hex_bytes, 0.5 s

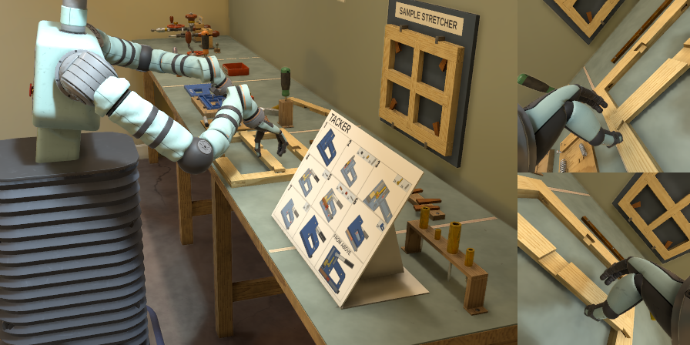R 32 647 1756, -1 100 3, 95 0 31, 50, tips 12 8 104, 17 71 106, 4 70 105. L -61 622 1990, 0 100 0, -95 0 -31, 48, tips 12 -9 105, 18 -70 105, 3 -70 106. Base. Camera 693, 0 37 93, 100 0 0

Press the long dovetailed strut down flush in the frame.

5A07FE7EC7F379A7F45EF80080080080080080080080080097F7408B07F47F9800635800800800800800800800800800800800800
